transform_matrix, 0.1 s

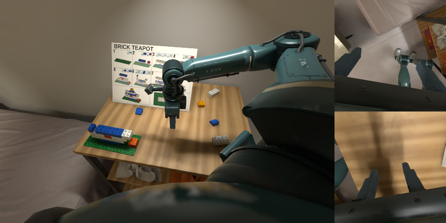R 363 -300 109, -2 -2 -100, 73 -69 0, 48. L 452 362 298, 0 0 -100, 0 -100 0, 110. Base. Head -39 46. Camera 92 -51 541, 54 -44 -72, -63 -78 0
right matrix: 0.688 0.725 -0.020 0.363 0.725 -0.688 -0.022 -0.300 -0.030 0.001 -1.000 0.109; gripper: 0.048
left matrix: 1.000 0.000 0.000 0.452 0.000 -1.000 -0.001 0.362 0.000 0.001 -1.000 0.298; gripper: 0.110
base: 0.000 0.000 0.000
head: -0.680 0.805

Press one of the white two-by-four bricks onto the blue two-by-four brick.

right matrix: 0.571 0.819 -0.047 0.348 0.816 -0.573 -0.068 -0.354 -0.083 0.001 -0.997 0.107
left matrix: 1.000 0.000 0.000 0.452 0.000 -1.000 0.000 0.363 0.000 0.000 -1.000 0.297
head: -0.678 0.805
